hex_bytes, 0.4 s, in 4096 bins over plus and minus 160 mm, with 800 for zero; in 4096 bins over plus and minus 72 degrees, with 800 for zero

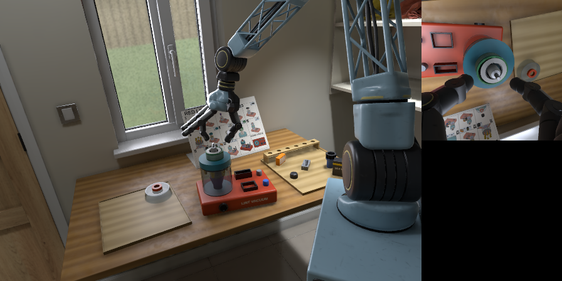R -18 413 985, -25 97 -4, -95 -26 -16, 57, tips 0 -41 176, 30 125 157, 0 39 178, -30 123 158. Base. Camera 699, -4 40 92, 99 10 0

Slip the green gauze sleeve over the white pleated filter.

7F08D47C594B7F77FD7A08007B180080080080080084E800800800800800800800
